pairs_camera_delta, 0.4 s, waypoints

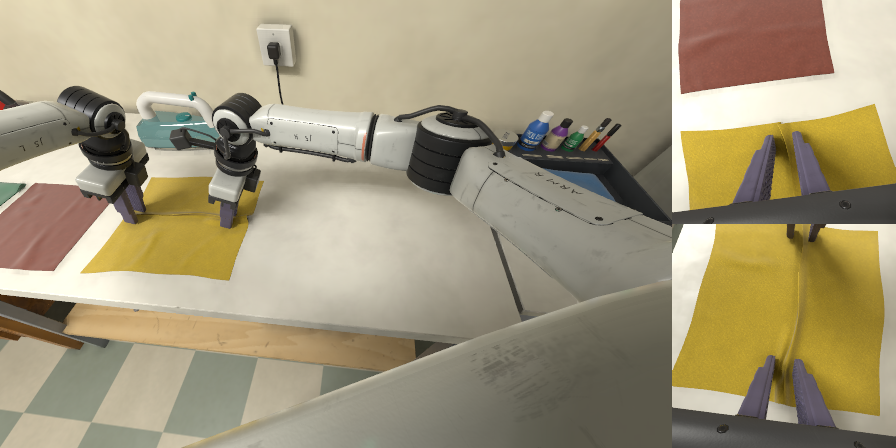R -243 -16 582, -38 55 75, 6 -79 61, 25. L -463 -26 590, -35 56 75, 6 -79 61, 25. Base. Head -17 52. Camera 467, 0 -61 -79

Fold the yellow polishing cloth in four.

R: position x=+0 y=-3 z=-4 rotation rx=+0.0 ry=+0.2 rz=-0.2 grip=-18 | L: position x=-1 y=-3 z=-3 rotation rx=+0.1 ry=+0.4 rz=-0.3 grip=-17 | base forward=+0 left=+0 turn_left=+0.0 | head pan=-0.1 tilt=+0.0
